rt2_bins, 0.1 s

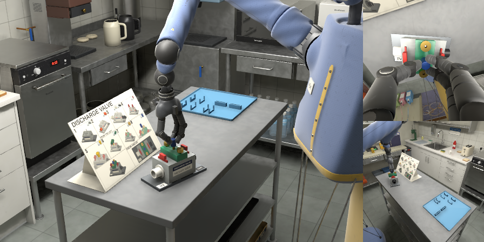R 603 -307 165, -8 -3 -100, -83 -56 8, 6, tips 0 -14 175, 15 13 177, -15 15 177. Base. Camera 775 1457 1025, -11 -91 -40, -99 13 -2

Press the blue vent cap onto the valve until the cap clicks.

0 128 128 124 128 128 128 255 128 128 128 128 128 128 128 128 128 128 128 128
